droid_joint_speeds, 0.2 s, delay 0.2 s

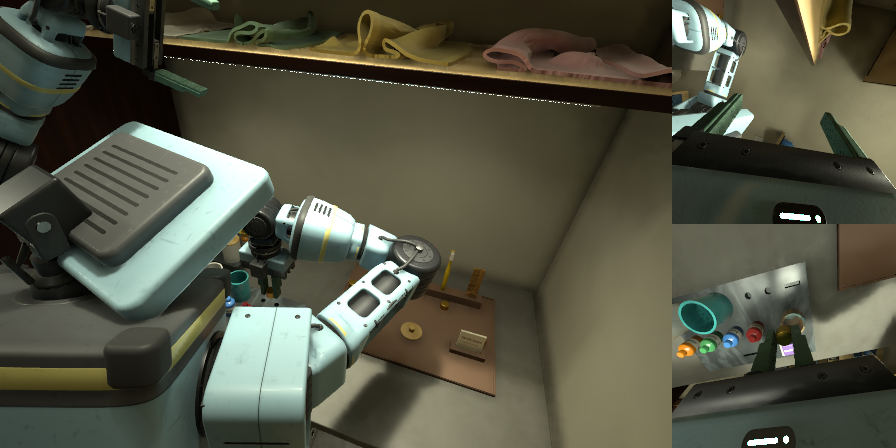R joints 111 47 -76 128 94 -101 102, 389 -184 133, 0 -1 -100, -37 -93 1, 21. L joints 144 2 -44 66 -55 72 -102, 355 -129 647, -22 -92 -32, -4 -31 95, 110. Torso joints 414. Base. Camera -203 -317 734, 82 -2 -57, 0 -100 3

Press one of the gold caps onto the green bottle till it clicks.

[0.06, -0.73, -0.19, -0.56, -0.11, 0.11, 0.18, 0.93, -0.01, 0.00, 0.00, 0.01, 0.00, -0.01, 0.00, 0.00, 0.003, 0.000, 0.000, 0.00]
